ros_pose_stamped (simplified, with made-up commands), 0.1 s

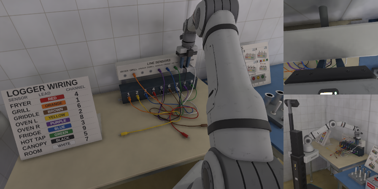R 564 -509 174, 7 -2 -100, -41 -91 -1, 27. Base. Camera 70 199 568, 65 -49 -58, -63 -78 -5
pose: {position: {x: 0.5637, y: -0.5092, z: 0.1740}, orientation: {x: 0.977, y: -0.208, z: 0.035, w: 0.003}}
gripper: {position: 0.0274}
base: {forward: 0.0000, left: 0.0000, turn_left: 0.000}

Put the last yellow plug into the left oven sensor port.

pose: {position: {x: 0.5626, y: -0.5091, z: 0.1756}, orientation: {x: 0.977, y: -0.208, z: 0.034, w: 0.002}}
base: {forward: -0.0001, left: 0.0000, turn_left: 0.000}
